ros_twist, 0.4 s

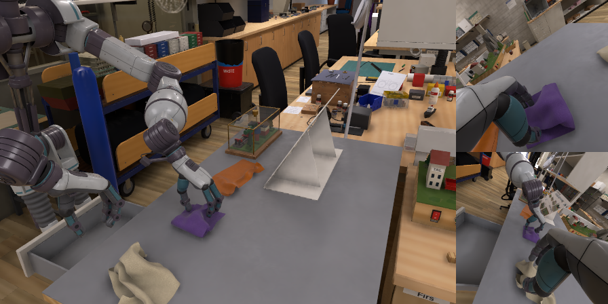R 690 -388 1011, 0 0 -100, 36 93 0, 42, tips 22 27 153, 30 89 155, 6 90 154. L 779 -75 876, 0 0 -100, -100 -7 0, 54, tips 21 -25 153, 30 -98 154, 6 -100 154. Base. Camera 1278 -839 1506, -41 80 -44, 90 44 -3

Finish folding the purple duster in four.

right_twist: {linear: {x: 0.000, y: 0.000, z: 0.000}, angular: {x: 0.00, y: 0.00, z: 0.00}}
right_gripper: {position: 0.042}
right_thumb: {thumb_x: 0.000, thumb_y: 0.000, thumb_z: 0.000}
right_index: {index_x: 0.000, index_y: 0.000, index_z: 0.000}
right_middle: {middle_x: 0.000, middle_y: 0.000, middle_z: 0.000}
left_twist: {linear: {x: -0.001, y: 0.001, z: 0.058}, angular: {x: 0.00, y: 0.00, z: 0.00}}
left_gripper: {position: 0.066}
left_thumb: {thumb_x: 0.000, thumb_y: 0.026, thumb_z: 0.000}
left_index: {index_x: 0.000, index_y: -0.010, index_z: 0.000}
left_middle: {middle_x: 0.000, middle_y: -0.006, middle_z: 0.000}
cmd_vel: {linear: {x: 0.000, y: 0.000}, angular: {z: 0.000}}
